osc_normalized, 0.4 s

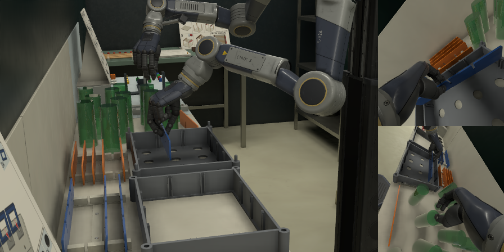R 463 -345 192, 0 0 -100, 42 91 0, 14, tips 15 32 125, 24 61 125, 6 61 125, -10 40 66, -21 39 60. L 475 18 109, 8 0 -100, -100 1 -8, 0, tips 15 -39 124, 23 -53 126, 6 -53 125, -10 -42 56, -22 -42 51. Base. Camera 609 1262 475, -15 -95 -27, -99 17 -3

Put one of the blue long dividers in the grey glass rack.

[0.000, 0.000, 0.000, 0.000, 0.000, 0.000, 0.71, 0.000, 0.000, 0.000, 0.000, 0.000, 0.000, 0.000, 0.000, 0.000, 0.000, 0.000, 0.000, 0.000, 0.000, 0.000, 0.002, -0.005, -0.042, 0.034, -0.003, 0.007, 1.00, 0.000, 0.000, 0.000, 0.000, 0.000, 0.000, 0.000, 0.000, 0.000, 0.000, 0.000, 0.000, 0.000, 0.000, 0.000, 0.000, 0.000, 0.000]
